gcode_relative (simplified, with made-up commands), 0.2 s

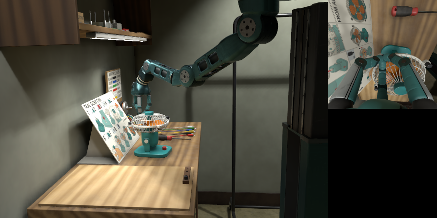R 503 -466 177, 2 -3 -100, -79 61 -4, 0, tips 0 -6 152, 9 5 153, -7 4 152. Base. Camera 383 1102 495, 1 -98 -19, -100 0 -3

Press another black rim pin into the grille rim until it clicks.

G91 G1 X0.0 Y0.3 Z-1.2 A0.0 B0.0 C0.0 S0.5
